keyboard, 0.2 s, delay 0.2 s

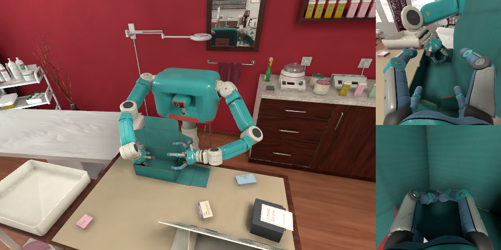R -282 783 826, 11 82 57, -84 39 -39, 11, tips 0 -10 117, 11 0 116, 0 15 122, -15 0 121. L -97 684 744, -95 17 26, 7 -69 72, 107, tips 0 60 123, 59 0 124, 0 -60 123, -59 0 123. Base. Camera 817, -2 56 83, 100 4 0

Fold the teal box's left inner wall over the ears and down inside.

R> middle 0 1 -1 L> z6
